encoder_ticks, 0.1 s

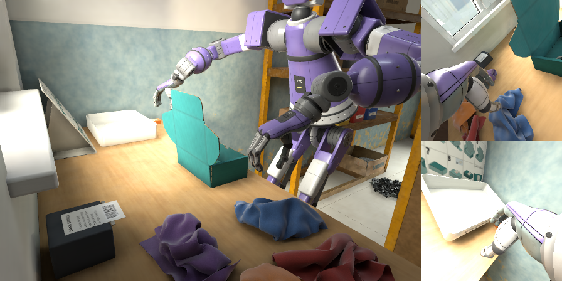R joints 31 81 -26 114 31 -79 98, 424 -487 882, 4 -8 -100, 51 -86 8, 69, tips 15 5 125, 21 88 125, 4 89 125, -13 89 122. L joints 54 75 -44 113 61 -40 16, 490 298 893, 9 -4 -100, -92 37 -10, 44, tips 15 -18 124, 21 -77 125, 4 -77 125, -12 -77 122. Torso joints 439. Base. Camera 932 722 1155, -51 -79 -33, -84 54 2
2398,2974,1753,3350,2395,1155,3164,69,15,5,125,21,88,125,4,89,125,-13,89,122,2657,2904,1547,3329,2745,1590,2234,44,15,-18,124,21,-77,125,4,-77,125,-12,-77,122,439,0,0,2048

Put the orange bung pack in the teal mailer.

2422,2974,1723,3245,2409,1187,3178,69,15,5,125,21,89,125,4,89,125,-13,89,122,2658,2904,1548,3330,2745,1589,2235,44,15,-17,124,21,-77,125,4,-77,125,-12,-77,122,439,0,0,2048
